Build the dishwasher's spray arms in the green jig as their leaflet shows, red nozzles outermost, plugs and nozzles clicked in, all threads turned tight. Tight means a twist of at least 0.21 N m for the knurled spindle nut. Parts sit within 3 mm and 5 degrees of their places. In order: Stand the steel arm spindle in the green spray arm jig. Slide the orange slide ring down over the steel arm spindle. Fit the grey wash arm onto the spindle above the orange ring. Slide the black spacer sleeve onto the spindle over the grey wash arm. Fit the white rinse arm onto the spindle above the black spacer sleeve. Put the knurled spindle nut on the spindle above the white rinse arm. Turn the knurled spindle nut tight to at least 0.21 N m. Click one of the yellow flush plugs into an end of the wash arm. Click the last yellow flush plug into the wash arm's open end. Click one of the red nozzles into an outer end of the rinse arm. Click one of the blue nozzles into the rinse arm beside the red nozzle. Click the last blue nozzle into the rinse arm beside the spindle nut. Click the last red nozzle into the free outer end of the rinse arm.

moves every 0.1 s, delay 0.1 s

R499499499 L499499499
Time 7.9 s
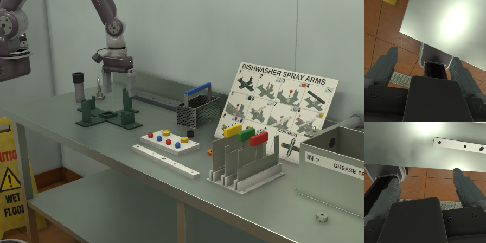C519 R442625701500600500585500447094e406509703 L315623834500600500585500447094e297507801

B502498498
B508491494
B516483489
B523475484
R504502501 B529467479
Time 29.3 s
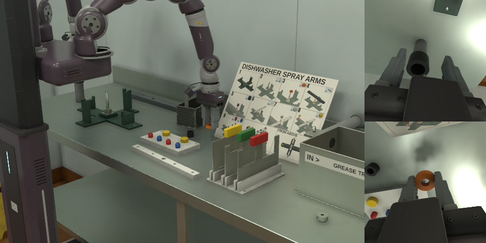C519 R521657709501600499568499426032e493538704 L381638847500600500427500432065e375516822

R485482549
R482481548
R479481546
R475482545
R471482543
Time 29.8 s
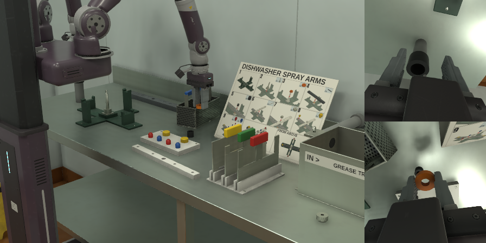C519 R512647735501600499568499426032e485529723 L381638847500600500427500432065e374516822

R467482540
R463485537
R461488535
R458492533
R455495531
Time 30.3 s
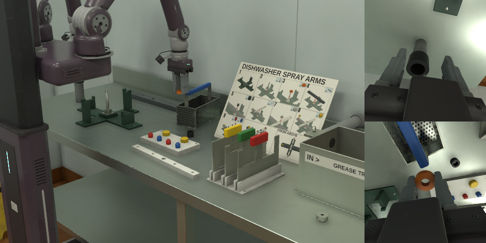C519 R493639757501600499567498426032e471520736 L381638847500600500427500432065e374516822

R453497528
R452498525
R451500523
R450500522
R449500521
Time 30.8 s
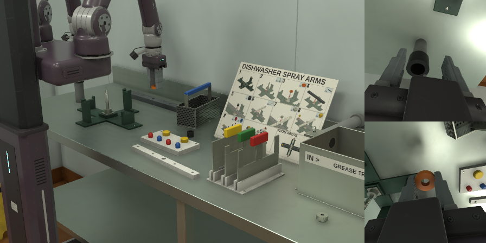C519 R467639772501600499567498426032e454518748 L381638847500600500427500432065e374516822

R450500521
R450499521
R450499521
R449500521
R450500521
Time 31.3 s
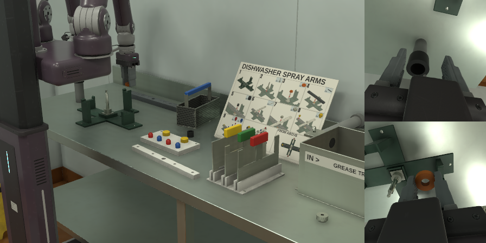C519 R440638784502600499567498426032e435518755 L381638847500600500427500432065e374516822

R453500519
R457500517
R467500513
R478500509
R489499504
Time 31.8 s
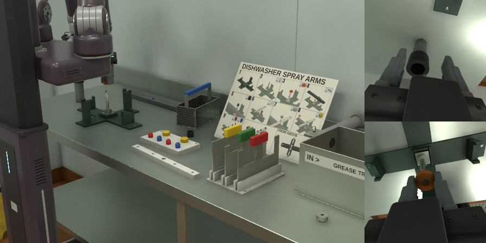C519 R418639794501600499568499426032e420521760 L381638847500600500427500432065e375516822

R496499500501500501500
hold
hold
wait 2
R501500498
hold
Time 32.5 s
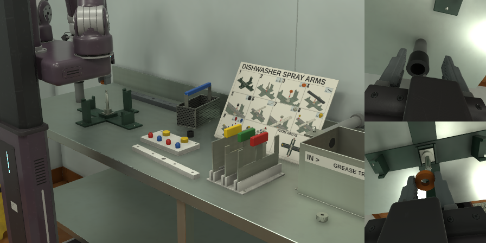C519 R416639795500600500568500426032e418521760 L381638847500600500427500432065e375516822

hold
hold
R502506497
R503513495
R503514495
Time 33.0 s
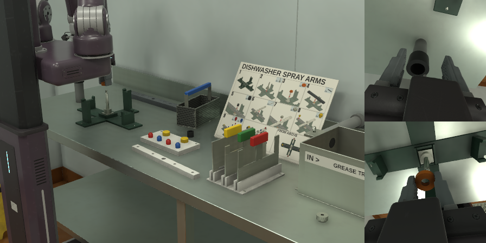C519 R417640794500600500568500426032e419522760 L381638847500600500427500432065e375516822

R501512497
R500509498
R500507498
R500507498
R500507499
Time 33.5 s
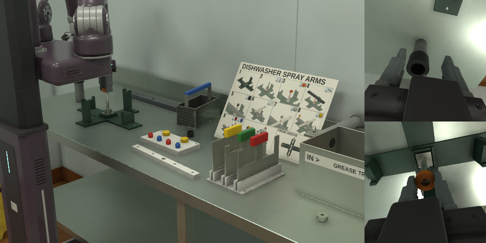C519 R418647793500600500568500426032e419527763 L381638847500600500427500432065e375516822

R500507499
R500508499
R500510499
R501513498
R501516498
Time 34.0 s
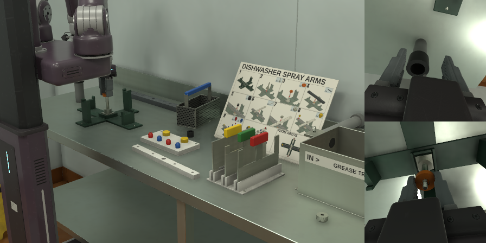C519 R417652793500600500568500426032e419531765 L381638847500600500427500432065e375516822

R500518498
R500518498
R500516498
R500514498
R500511498
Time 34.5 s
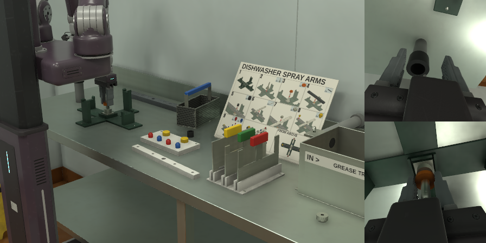C519 R417662793500600500568500426032e419540768 L381638847500600500427500432065e375516822

R501508498
R501505498
hold
R500501497
hold
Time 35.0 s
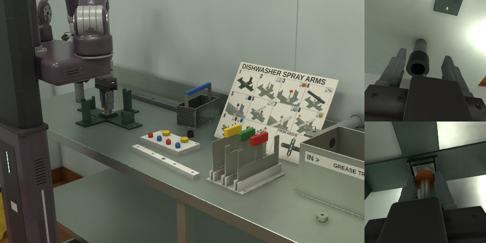C519 R417666793500600500568500426032e419543769 L381638847500600500427500432065e375516822

hold
R500499499500500500500
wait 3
R500499498500500500516
hold
R500499499
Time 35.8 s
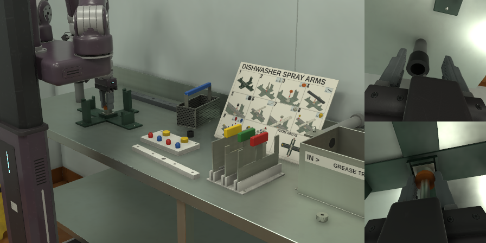C519 R417666793500600500568500426047e418544769 L381638847500600500427500432065e375516822

hold
R500495499
R500483499
R500470498
R501458498
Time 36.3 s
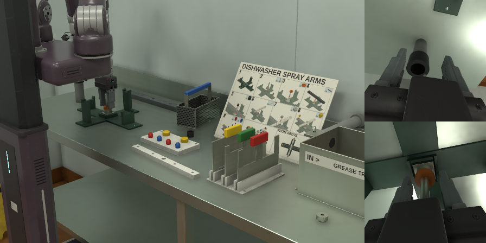C519 R417663793500600500568500426048e418541768 L381638847500600500427500432065e375516822

R505454498499500500506
R515458497
R527470495
R540490493
R548505490
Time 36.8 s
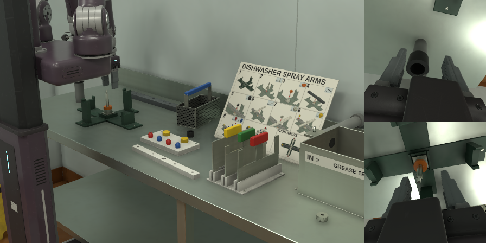C519 R424641792500600500568500426054e423523760 L381638847500600500427500432065e375516822

R550511486
R549512483
R548512480
R548511478
R547511475
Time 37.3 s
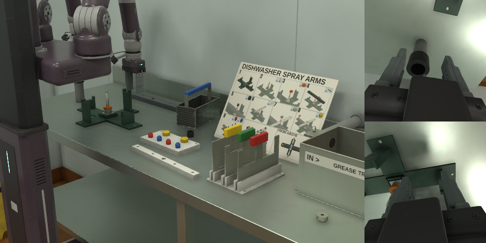C519 R450646785499600500568500426054e442526759 L381638847500600500427500432065e374516822

R545512473
R543512470
R541512468500502499500
R539511465500507499500
R538511463500511499500
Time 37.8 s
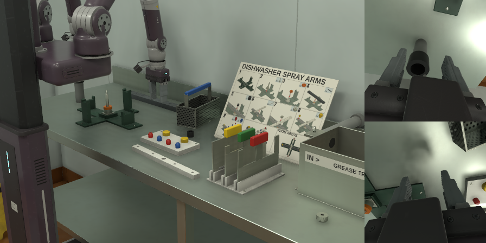C519 R472652772499600500567501426054e461530751 L381638847500600500427500432065e374516822

R535512461500514499500
R533512458499516499500
R531511457499517499500
R528511457499517499500
R525511458499516499500
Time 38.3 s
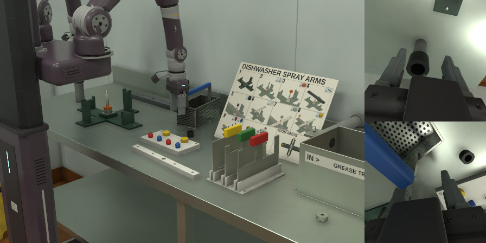C519 R492659751499600500548501412054e478536738 L381638847500600500427500432065e374516822

R520510462500514499500
R514507472500511499500
R509504482499507499500
R504502491
hold
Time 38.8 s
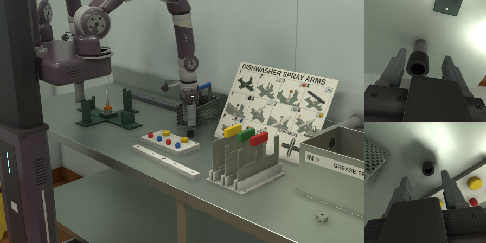C519 R503664732500600500523500403054e486540725 L381638847500600500427500432065e374516822

hold
R500507498
R500515498
R500519499501501500500
R500519499
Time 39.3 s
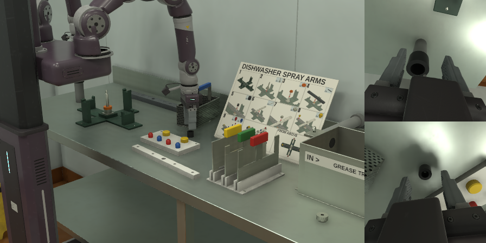C519 R503667731500600499523499403054e488543725 L381638847500600500427500432065e374516822

R500515499
R500511499500500499460
R499505499500500499460
R499501500500500500460
R499499500500500500490
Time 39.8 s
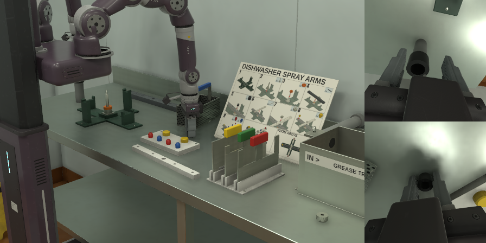C519 R504675731500600500522500402025e489550726 L381638847500600500427500432065e374516822

R499499499500500500490
R500499499500500500490
R500498500500499500500 L501500499
R500489502500497500500 L510503498
R501478505500494500500 L522506498
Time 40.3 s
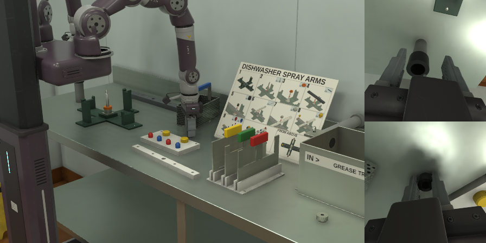C519 R504675731500600500522500402024e489550726 L381638847500600500427500432065e375516822

R502469514500486500500 L533509497
R502466524500477500500 L541511497500500500500
R496471532500467501500 L545513496
R488481536500460501500 L547514496
R478491532500457500500 L547515496
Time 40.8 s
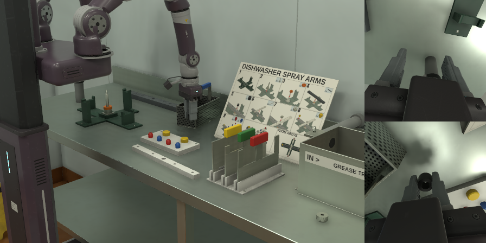C519 R504660741500600500555499416024e484537731 L400644846499600500427499432065e388522822

R470498524500459500500 L547515496
R471501515501468501500 L547514496
R477502508501477501500 L547514496
R488502503500488500500 L548514496
R496500500 L547514496
